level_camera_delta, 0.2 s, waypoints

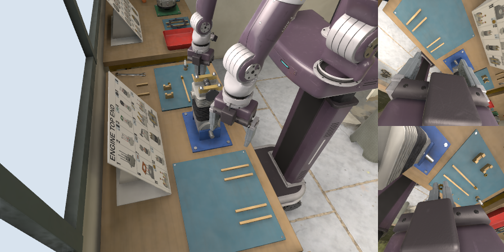R 34 608 822, 0 100 0, -89 0 45, 12. L 104 505 420, 0 100 0, -83 0 56, 94. Base. Camera 787, -2 75 66, 100 2 0

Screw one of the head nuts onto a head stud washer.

R505485495500483500495 L500500500500501500500 B501501500
